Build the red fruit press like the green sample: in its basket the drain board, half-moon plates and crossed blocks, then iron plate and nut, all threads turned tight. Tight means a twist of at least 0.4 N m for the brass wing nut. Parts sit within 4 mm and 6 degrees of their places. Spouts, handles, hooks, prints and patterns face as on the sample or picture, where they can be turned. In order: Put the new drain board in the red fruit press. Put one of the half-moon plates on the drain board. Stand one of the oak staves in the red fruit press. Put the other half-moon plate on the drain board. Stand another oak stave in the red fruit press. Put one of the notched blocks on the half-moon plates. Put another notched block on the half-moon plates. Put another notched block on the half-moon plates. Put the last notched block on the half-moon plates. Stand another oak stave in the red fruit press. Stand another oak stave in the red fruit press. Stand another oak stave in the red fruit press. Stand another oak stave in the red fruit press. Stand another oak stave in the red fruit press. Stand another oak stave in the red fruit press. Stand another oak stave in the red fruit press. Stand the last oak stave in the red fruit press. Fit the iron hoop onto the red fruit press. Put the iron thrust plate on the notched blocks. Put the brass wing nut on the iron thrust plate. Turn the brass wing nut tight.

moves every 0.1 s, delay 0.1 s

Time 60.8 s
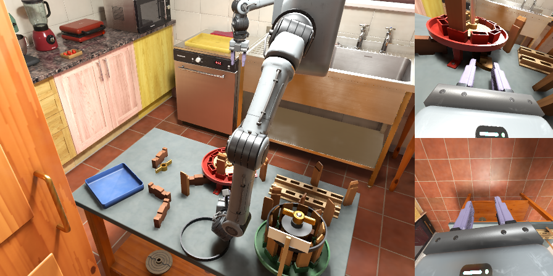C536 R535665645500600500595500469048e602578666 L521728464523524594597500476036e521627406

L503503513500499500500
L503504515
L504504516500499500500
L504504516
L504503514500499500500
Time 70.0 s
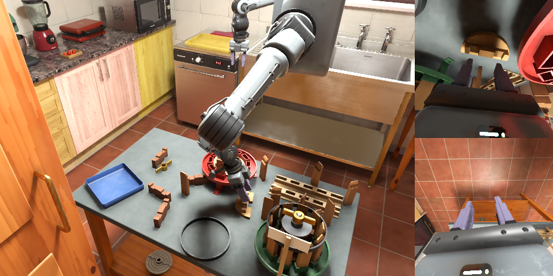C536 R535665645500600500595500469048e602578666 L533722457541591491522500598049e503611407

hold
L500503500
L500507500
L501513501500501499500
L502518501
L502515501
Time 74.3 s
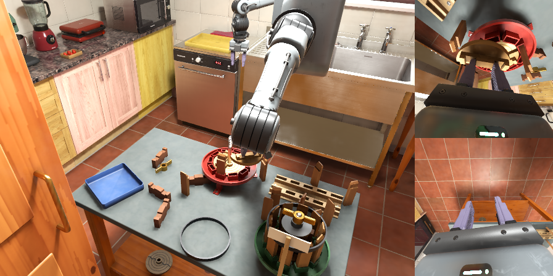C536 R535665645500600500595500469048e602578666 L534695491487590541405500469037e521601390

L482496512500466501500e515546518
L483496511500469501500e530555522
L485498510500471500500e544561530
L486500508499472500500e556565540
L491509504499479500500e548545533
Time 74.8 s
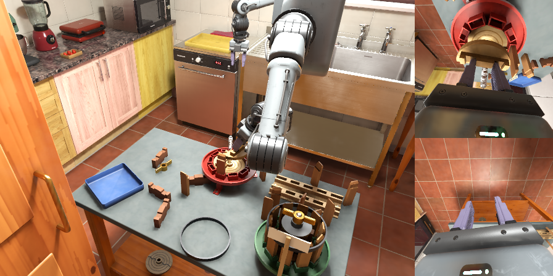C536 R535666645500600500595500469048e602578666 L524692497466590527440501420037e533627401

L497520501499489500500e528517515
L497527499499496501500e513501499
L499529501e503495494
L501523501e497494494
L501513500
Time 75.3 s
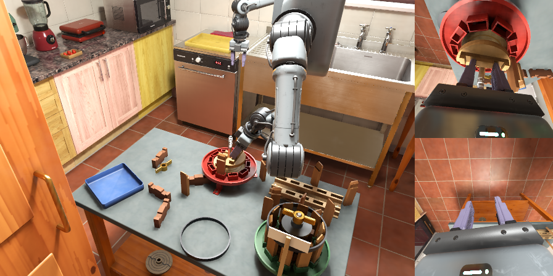C536 R535665646500600500595500469048e602578666 L523705498462590520453499412037e547637408

L501506500
hold
L500500500
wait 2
L500500500
L500502500
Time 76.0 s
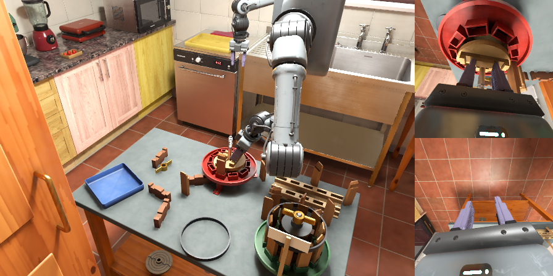C536 R535665646500600500595500469048e602578666 L523707498462590520453500412037e546636407

L500504500
L500505500
L500505500
L500505500
L500505500
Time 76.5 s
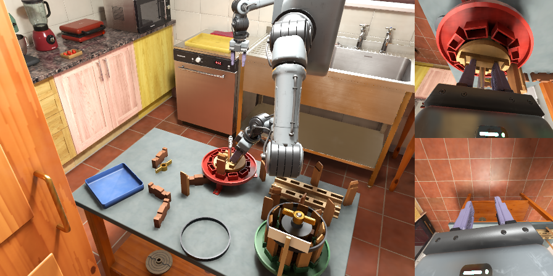C536 R535665646500600500595500469048e602578666 L523709498462590520453500412037e546636407

L500505500
L499504501
L499504501
L499505501
L499505500
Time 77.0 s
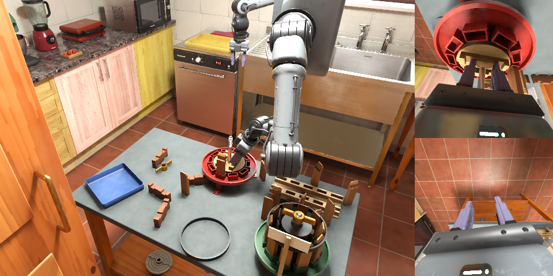C536 R535665646500600500595500469048e602578666 L522712498462590520453500412037e546636407

L499504500
hold
hold
L500500500
hold
hold
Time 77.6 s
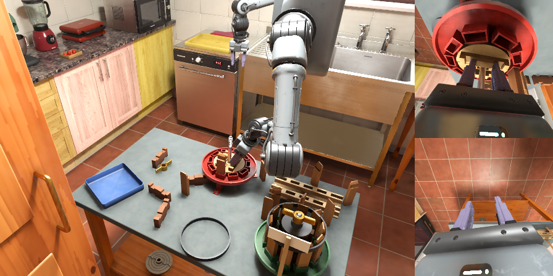C536 R535666646500600500595500469048e602578666 L522713499462590520453500412037e545636407

hold
hold
hold
L500500500500500500511
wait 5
L500498500
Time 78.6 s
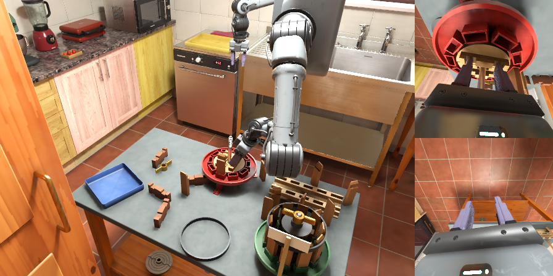C536 R535665646500600500595500469048e602578666 L522713499462590520453500412048e545636407

L500494499500500501500
L501484499501500503500
L503471499503500505500
L504465498504500506500
L503468497503500506500
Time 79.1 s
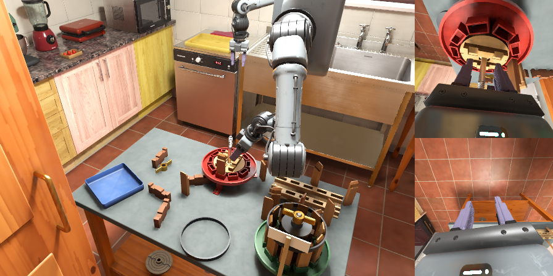C536 R535665646500600500595500469048e602578666 L523703498458588523453500412048e547636407

L501478491502506505500
L500490481502515504500
L499498470502522504500
L501502465502526502500
L503503463502529501500
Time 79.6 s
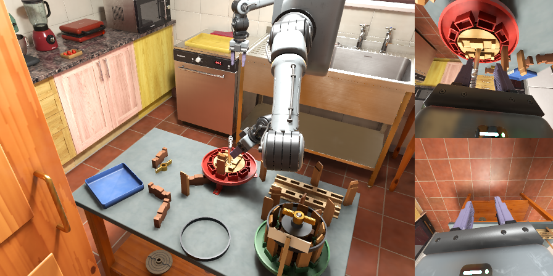C536 R535665645500600500595500469048e602578666 L523696489458583537433499426048e540619394

L503503457503533501500
L504504449503538501500
L505504442503542500500
L506504439504543499500
L505503439504542499500
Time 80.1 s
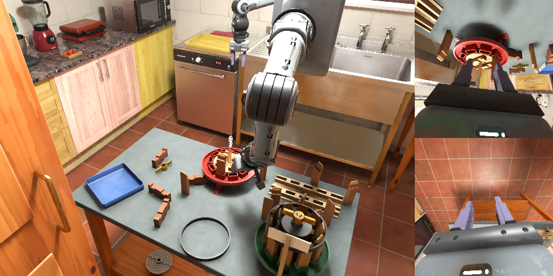C536 R535665645500600500595500469048e602578666 L525697463490579561401499486048e527579384

L503502441503542499500
L494497452499537499500
L479488470494529501500
L465480486489523505500
L454474497485520509500
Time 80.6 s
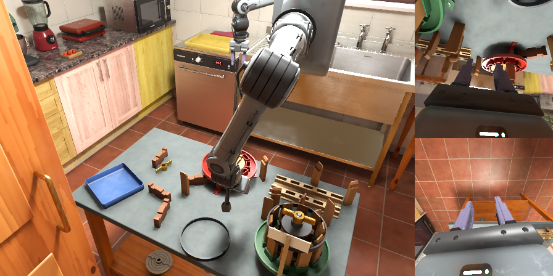C536 R535665645500600500595500469048e602578666 L521694440529581552413499549048e524568385

L449471503484519511500
L446469506484518512500
L446469507485517514500
L445469507487517515500
L454474506489514512500
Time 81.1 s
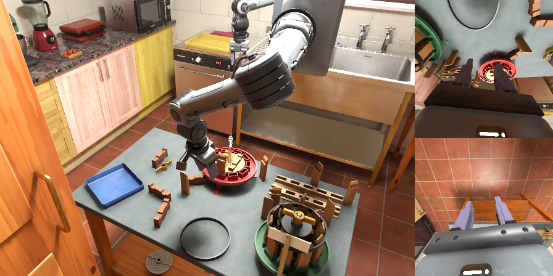C536 R535665645500600500595500469048e602578666 L492678442520596518435499576048e523569385

L470483504493509508500
L483490502496506505500
L486492502497504504500
L486493503497504504500
L486493503498505504500
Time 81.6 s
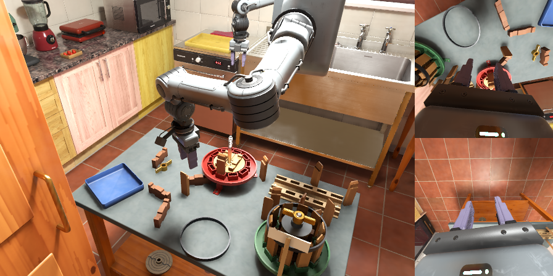C536 R535665645500600500595500469048e602578666 L478670444508600505447500585048e519582387

L486492502498505505500e492499504
L486492502497504505500e491492503
L486492502497503504500e490494504
L492495501499502502500
L497498500500501501500
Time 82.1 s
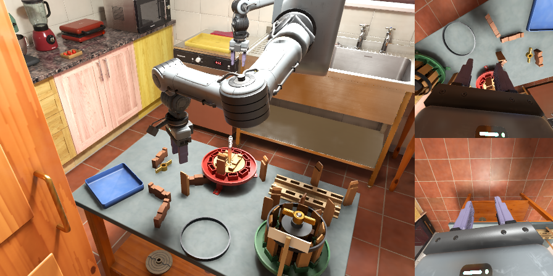C536 R535665646500600500595500469048e602578666 L471665445500600500454500589048e514583389

hold
hold
B500500501
B500499505
B499497512
B498495520
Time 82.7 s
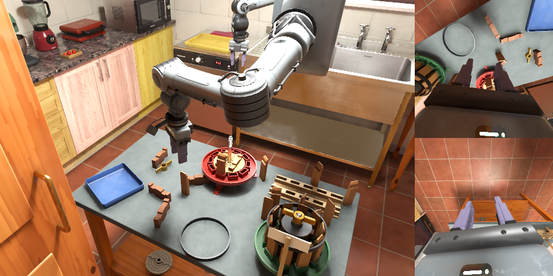C536 R534665645500600500595500469048e601578666 L471665445500600500454500589048e515582389

B498494527
B498492534
B497490541
B496488548
B496487554
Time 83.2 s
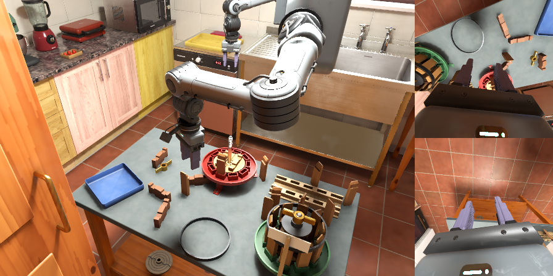C536 R523665643500600500598500480048e587578671 L483665436500600500444500583048e532582386

B496486560
B496485564
B495484569
B495483573
B495482576
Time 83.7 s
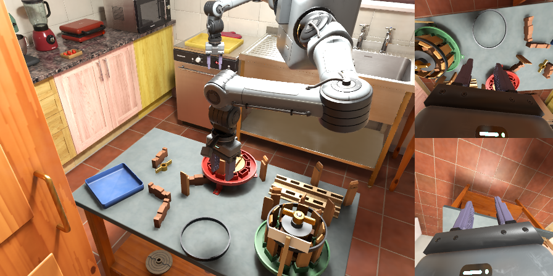C536 R500665633500600500600500503048e556578675 L509665423500600500426500568048e569582385

B495481579
B495481581
B495480582
B495480582
B495480582
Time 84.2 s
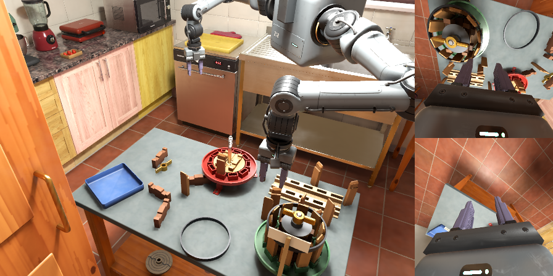C536 R475665613500600500594500533048e515578670 L547665415500600500410500543048e615582397

B495481582
B495481581
B495482578
B495482575
B495483571
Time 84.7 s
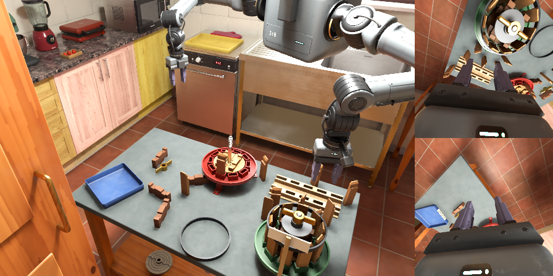C536 R457665585500600500580500560048e478578652 L586665419499600500401499513048e657582423

B495484567
B496486562
B496487556
B496488551
B497489545
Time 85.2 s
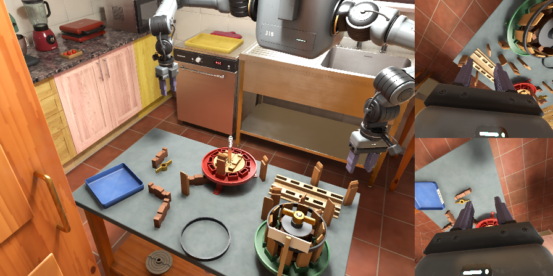C536 R449665560500600500562500578048e453578630 L615665431499600500401499488048e683582453

B497491538
B498493531
B498494524
B499496517
B499498509
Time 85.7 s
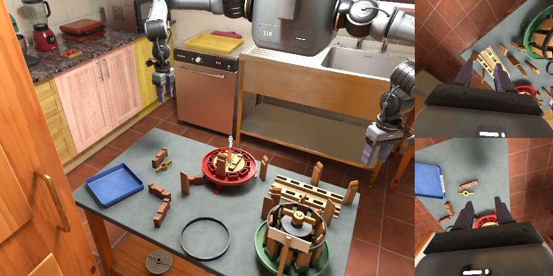C536 R448665546500600500551500586048e442578615 L630665440500600500403500474048e694582471

hold
hold
hold
hold
hold
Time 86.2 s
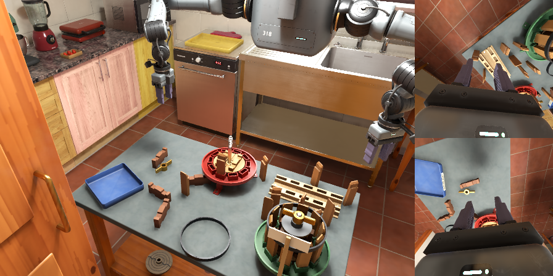C536 R448665544500600500549500587048e441578614 L631665442500600500404500473048e695582473

R502502496500503500500
R504505489500508500500
R509511474500518500500
R514517461500528500500
R518521452500534500500
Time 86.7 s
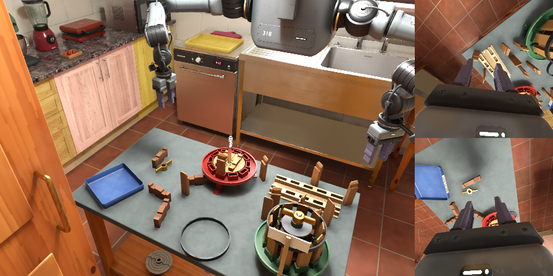C536 R450669536500600500566500575048e439580607 L631665442500600500404500473048e695582473

R519523450500536500500e496513441
R519523449500537500500e499504440
R517522448500538500500e505509440
R518523449500538500500e510516445
R519523449500537500500
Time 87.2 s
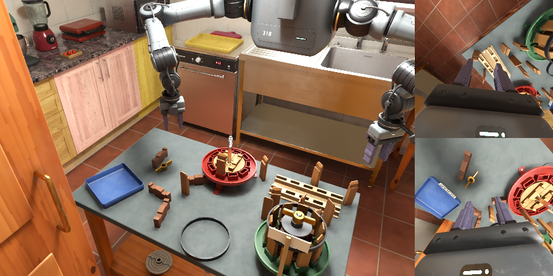C536 R460682508500600500599500516048e437587576 L631665442500600500404500473048e695582473

R519523449500537501500
R519522449499537501500
R518522452499535500500
R516522458500532500500
R511523470500522500500
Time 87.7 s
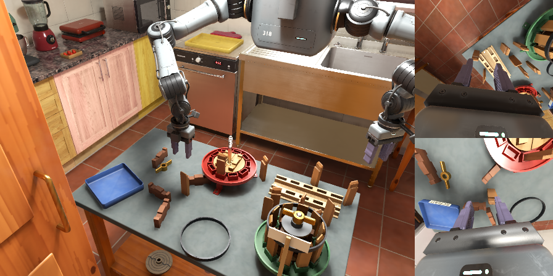C536 R470694481500600500586500450048e449598548 L631665442500600500404500473048e695582473

R506523484499512500500
R501515495
hold
hold
R499500500500500500500
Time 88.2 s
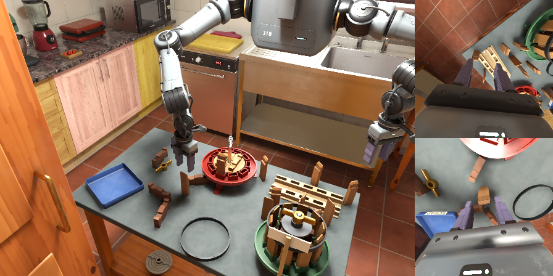C536 R473702475500600500577500436048e456604540 L631665442500600500404500473048e695582473

R500500500
hold
hold
hold
R500502500
R500505500
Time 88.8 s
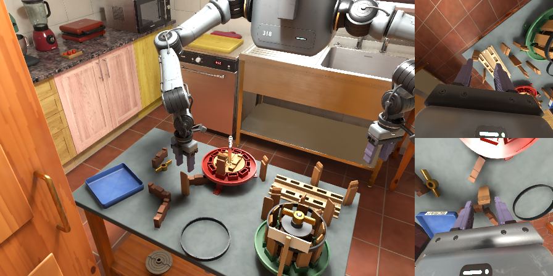C536 R473702474500600500577500436048e456604540 L631665442500600500404500473048e695582473

R500512500
R500519500
R500522500e507507495
R499520500
R500514499
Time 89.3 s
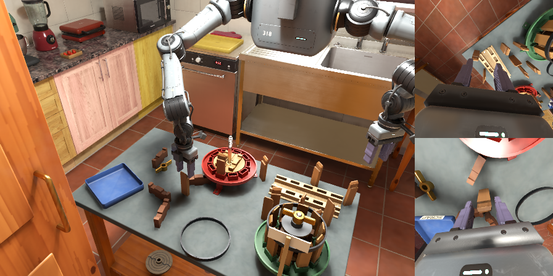C536 R473711475500600500577500436048e459607538 L631665442500600500404500473048e695582473

R500508500
R500503500
hold
R500500500500500500460
R500500500500500500460
R500500500500500500460
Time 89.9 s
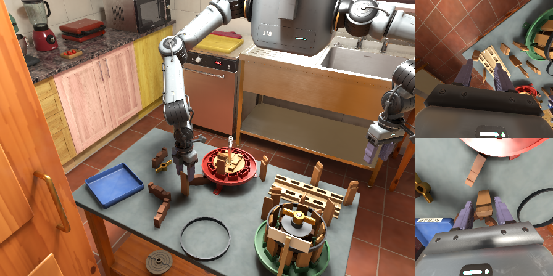C536 R472714474500600500577500436048e461609538 L631665442500600500404500473048e695582473

hold
R500500500500500500466
hold
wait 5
R501486501500498500500
R503472503500493500500
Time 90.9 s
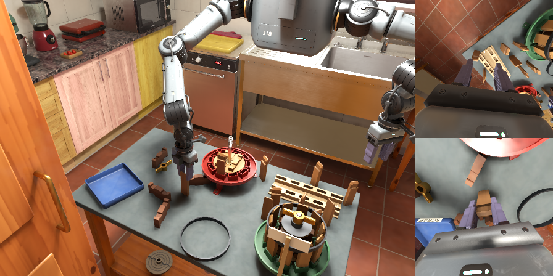C536 R473713475500600500577500436032e460609538 L631665442500600500404500473048e695582473

R505468508500483500500
R511472515500472500500
R514478519501465500500
R515483520501461500500e488482508
R516485521500460500500
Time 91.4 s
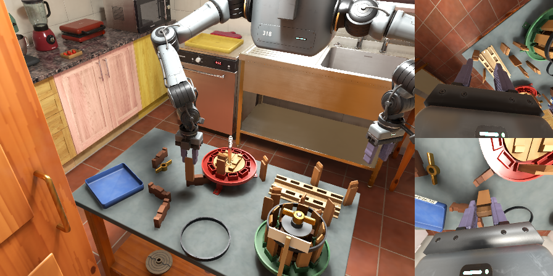C536 R478698481500600500598500478032e453601543 L631665442500600500404500473048e695582473

R516485521500460500500
R516485520501460500500
R515484520501459500500
R515484521500460500500
R516485521500460500500e494486505
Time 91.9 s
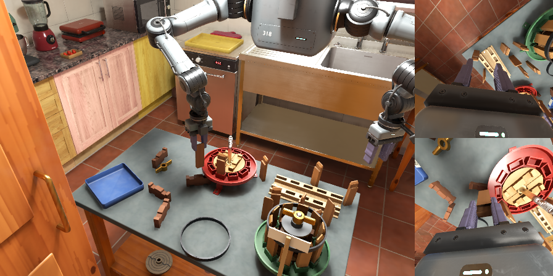C536 R486690493500600500585501553032e448593547 L631665442500600500404500473048e695582473

R516485520500460500500e495487504
R515485519500461500500e497483500
R514490518501464500500e498479496
R512496515501470499500
R507509510501482499500
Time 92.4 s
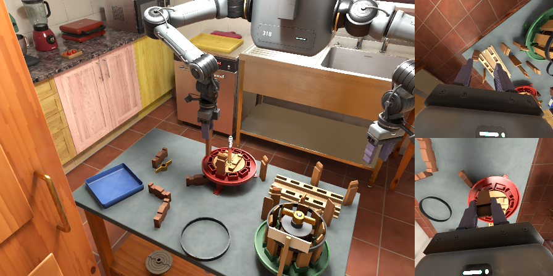C536 R495683503500600500529500596032e446585548 L631665442500600500404500473048e695582473

R503520504500492500500
R501520501
R500513500
hold
hold
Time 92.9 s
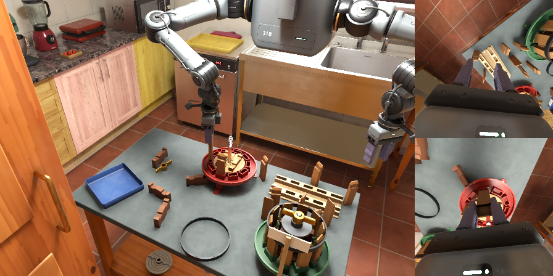C536 R496691505500600500517500598032e446588548 L631665442500600500404500473048e695582473

hold
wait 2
R499502499
R499504499
R500505500
R500505500
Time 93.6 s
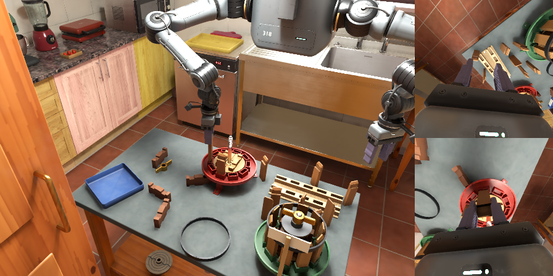C536 R496692505500600500518500598032e446589548 L631665442500600500404500473048e695582473

R500505500
R500505500
R500505500
R500505500
R500505500
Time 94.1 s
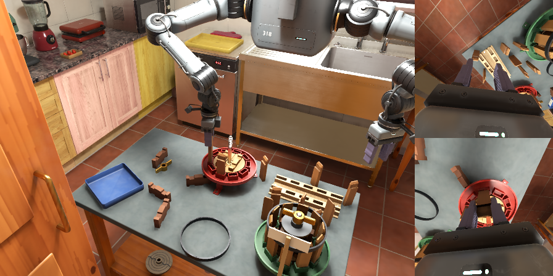C536 R496695505500600500518500598032e447590547 L631665442500600500404500473048e695582473

R500505500
R500505500
R500505500
R500505500
R500506500
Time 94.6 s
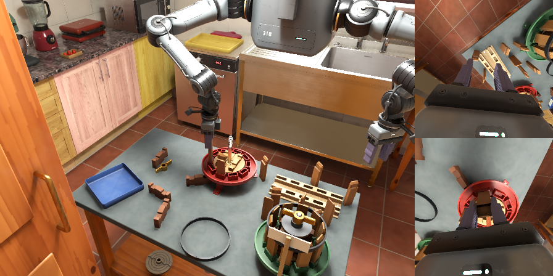C536 R496697505500600500518500598032e447592547 L631665442500600500404500473048e695582473

R500506500
R500505500
R500504500
R500504500
R500500500500500500500
hold
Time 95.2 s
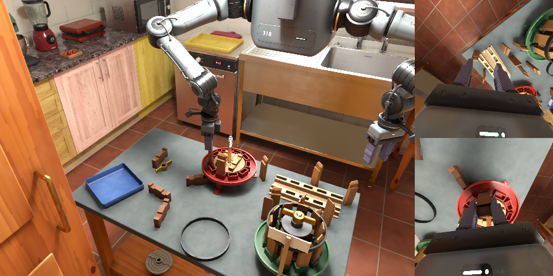C536 R496699505500600500518500598032e448593547 L631665442500600500404500473048e695582473

hold
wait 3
R500500500500500500510
R500500500499500500507
hold
hold
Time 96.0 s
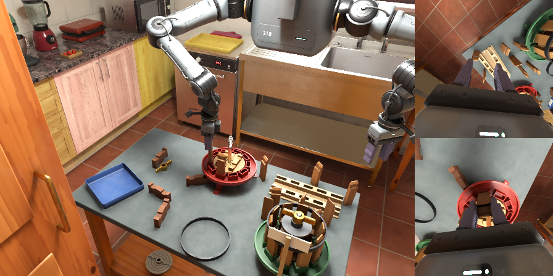C536 R496699505500600500518500598032e448593547 L631665442500600500404500473048e695582473

hold
hold
R500499500
R500495500
R500487500
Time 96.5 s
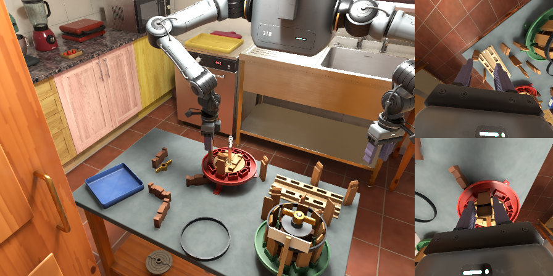C536 R496699505500600500518500598039e448593547 L631665442500600500404500473048e695582473

R500475500
R500466500
R499471500
R499483501
R501493501501500500500
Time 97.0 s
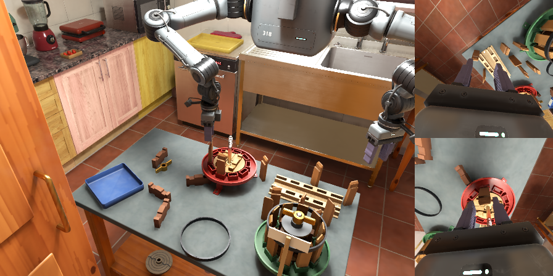C536 R496686505500600499518501598039e445587549 L631665442500600500404500473048e695582473

hold
R500500499
hold
hold
hold
B507495500
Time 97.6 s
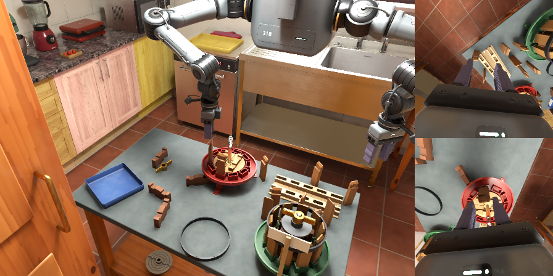C536 R496684505500600500518500598039e445586549 L631665442500600500404500473048e695582473

B518486500
B529476501
B537469501
R499499500 B542466501
B543466500
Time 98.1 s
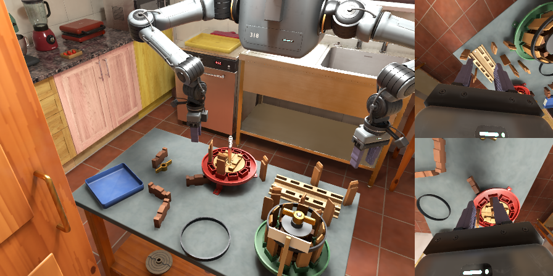C536 R480684498500600500517500598039e432586543 L615665435500600500404500473048e681582468

B540469500
B532475501
B521483501
B509493500
hold
